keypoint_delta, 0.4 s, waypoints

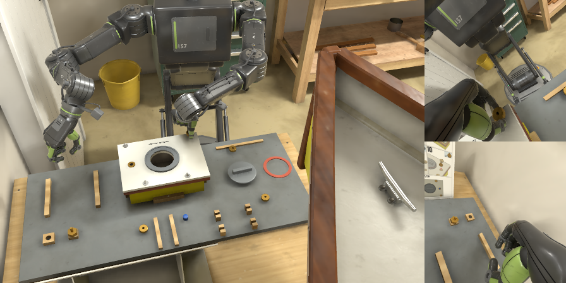R -425 906 851, 0 100 0, -69 0 -73, 10, tips 17 29 107, 17 65 108, 6 43 74, -10 40 66, -21 39 59. L -68 961 1025, 0 100 -1, 19 -1 -98, 10, tips 17 -29 124, 15 -63 125, 7 -45 63, -10 -42 56, -22 -42 51. Base. Camera 1095, 1 70 71, 100 -1 0

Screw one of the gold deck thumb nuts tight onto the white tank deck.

R500500500503500504497500497t500500500i501500500m500500500r500500500l500500500 L498500501504501508504501487t500498499i501501500m500501501r500500500l500500500 B500500500
